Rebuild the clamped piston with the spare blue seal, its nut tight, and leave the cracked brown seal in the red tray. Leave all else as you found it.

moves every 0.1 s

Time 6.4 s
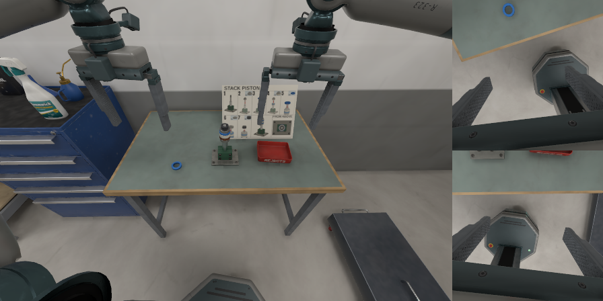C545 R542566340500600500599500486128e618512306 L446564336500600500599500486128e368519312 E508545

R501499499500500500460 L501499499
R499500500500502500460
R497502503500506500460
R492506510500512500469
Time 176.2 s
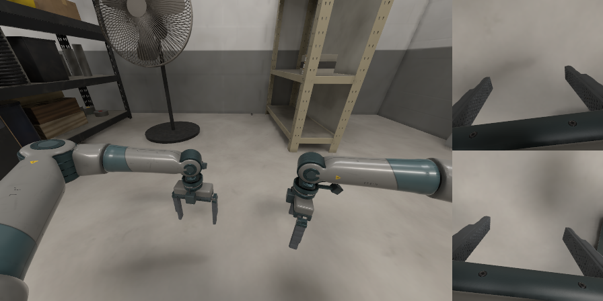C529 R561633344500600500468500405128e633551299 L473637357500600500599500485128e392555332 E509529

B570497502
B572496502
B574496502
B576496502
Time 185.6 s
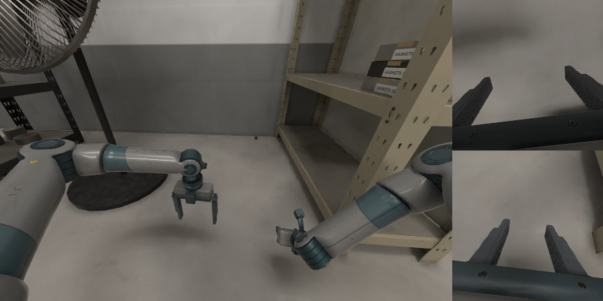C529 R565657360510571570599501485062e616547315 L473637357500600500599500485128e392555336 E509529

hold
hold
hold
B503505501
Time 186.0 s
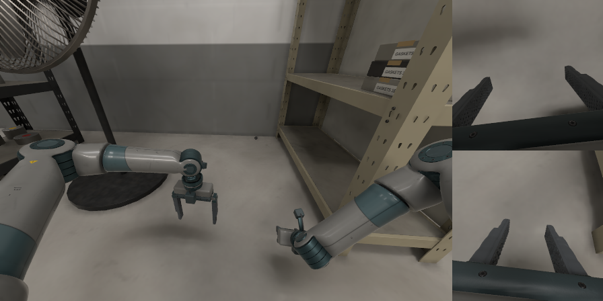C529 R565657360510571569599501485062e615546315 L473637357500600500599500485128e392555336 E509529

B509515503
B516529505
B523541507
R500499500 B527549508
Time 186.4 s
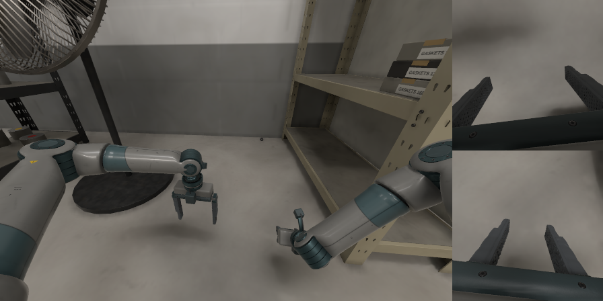C529 R565657360510571569599501485062e618546313 L473637357500600500599500485128e395555334 E509529

B529553509
B528552509
B526547509
B521538507
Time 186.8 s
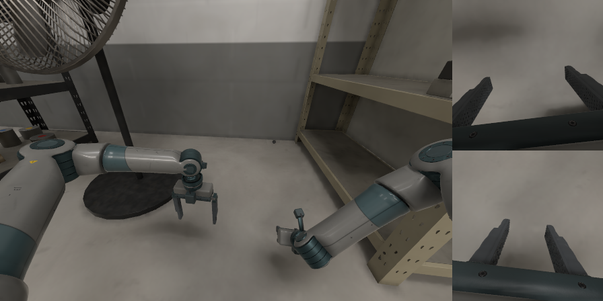C529 R566657360510571569599500485062e618546313 L473637357500600500599500485128e395555334 E509529

B515526505
R500499500501500500500 B507513503
B504503501
B506499500
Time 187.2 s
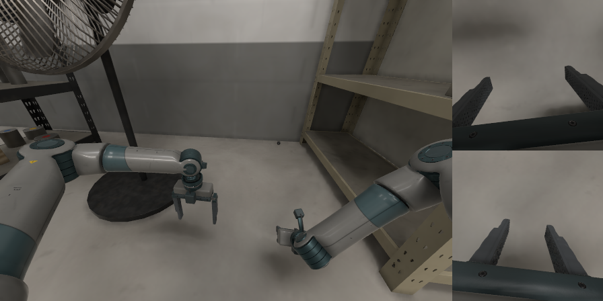C529 R566657360511571570599500485062e615546315 L473637357500600500599500485128e392555336 E509529

B512499500
R500500500 B518500500
B524500500
B530499501
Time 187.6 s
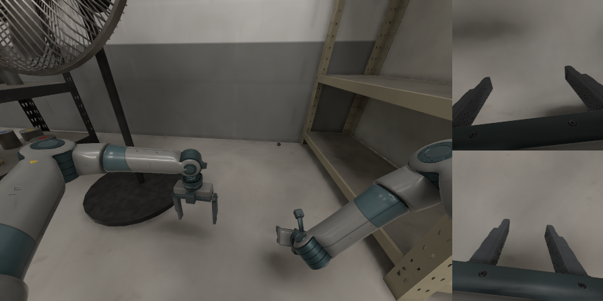C529 R566657360511571570599500485062e615547314 L473637357500600500599500485128e392555334 E509529

B535499501
B539499501
B544499500
B549499501
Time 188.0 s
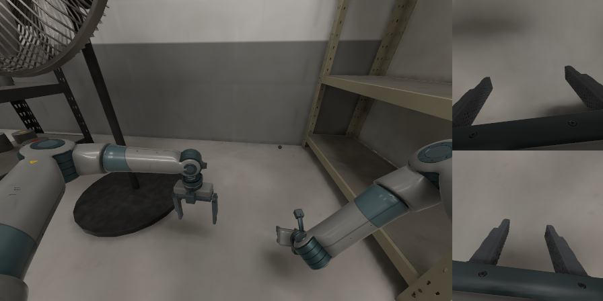C529 R566657360511571570599500485062e615546313 L473637357500600500599500485128e392555333 E509529

B554499501
B557499501
B561499501
B564499501
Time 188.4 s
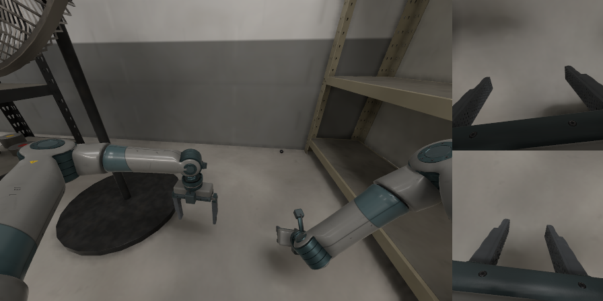C529 R565657360511571570599500485062e615546312 L473637357500600500599500485128e392555333 E509529

B568499501
B571499501
B573499502
B575499502
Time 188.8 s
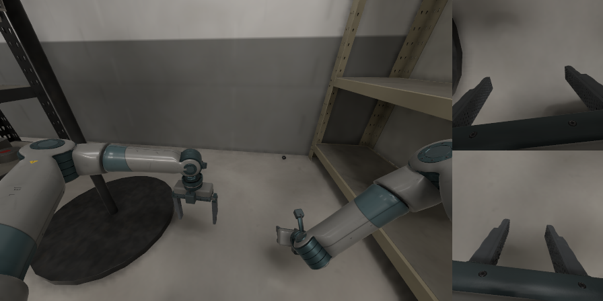C529 R565657360511571570599500485062e615546311 L473637357500600500599500485128e392555332 E509529

B577499501
B578498501
B579498501
B579499502
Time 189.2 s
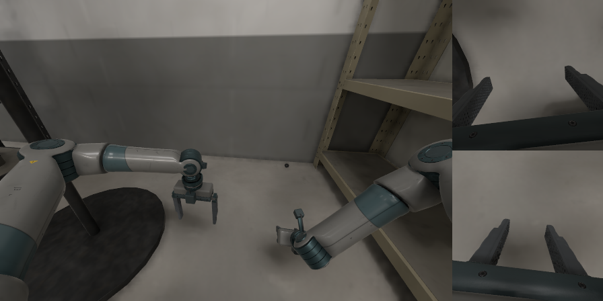C529 R565657360511571570599500485062e614546311 L473637357500600500599500485128e392555332 E509529

B579499502
B579499502
B578498501
B577498501
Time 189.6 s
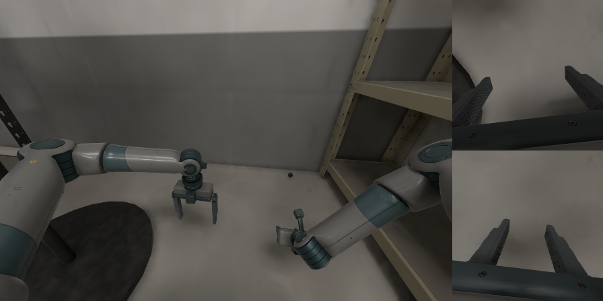C529 R566657360511571570599500485062e614546311 L473637357500600500599500485128e392555332 E509529

B575499501
B573499501
B571499501
B568499502
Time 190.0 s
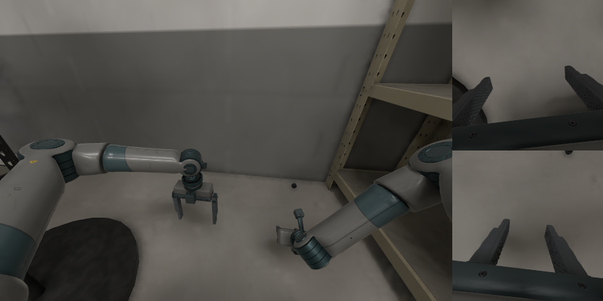C529 R565657360511571570599500485062e614546312 L473637357500600500599500485128e392555332 E509529

B565499502
B562499501
B558499501
B554499501
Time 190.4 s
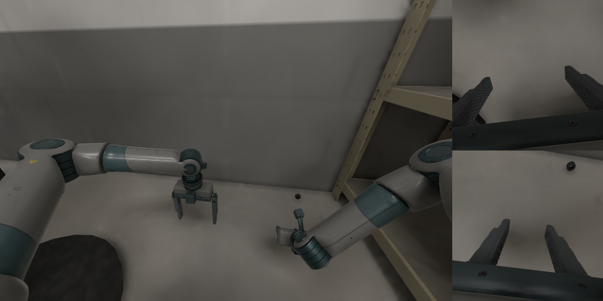C529 R565657360510571570599500485062e615546312 L473637357500600500599500485128e392555333 E509529

B550499501
B545499500
B540499501
B535499501
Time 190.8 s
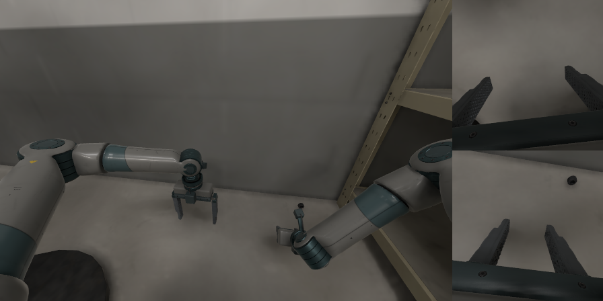C529 R565657360511571570599500485062e615546313 L473637357500600500599500485128e392555334 E509529

B530499501
B525500500
B519500500
B513500500
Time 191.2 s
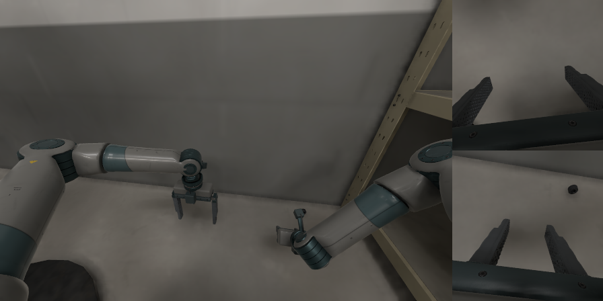C529 R566657360511571570599500485062e615546314 L473637357500600500599500485128e392555335 E509529

B508500500
hold
hold
hold
